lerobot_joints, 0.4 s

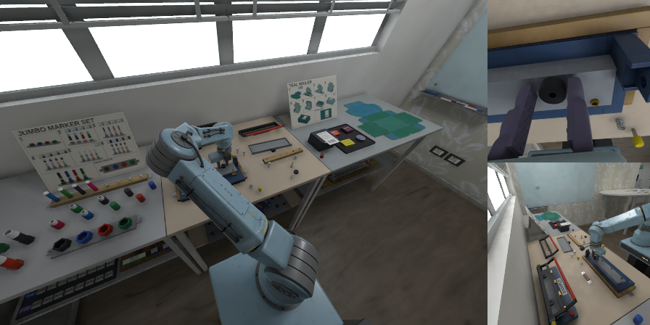R joints -39 57 -63 101 39 72 110, 581 7 64, 0 0 -100, 8 -100 0, 32. Torso joints 531. Head -23 46. Camera 14 152 670, 64 -28 -72, -40 -92 0
{"j1.pos": -39.0, "j2.pos": 57.3, "j3.pos": -62.7, "j4.pos": 101.5, "j5.pos": 38.9, "j6.pos": 71.8, "j7.pos": 109.6, "grip.pos": 45, "t1.pos": 530.9, "pan.pos": -23.4, "tilt.pos": 45.8}

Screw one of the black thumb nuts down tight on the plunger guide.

{"j1.pos": -33.7, "j2.pos": 51.4, "j3.pos": -51.2, "j4.pos": 99.5, "j5.pos": 31.4, "j6.pos": 63.4, "j7.pos": 73.7, "grip.pos": 45, "t1.pos": 529.5, "pan.pos": -23.4, "tilt.pos": 45.9}
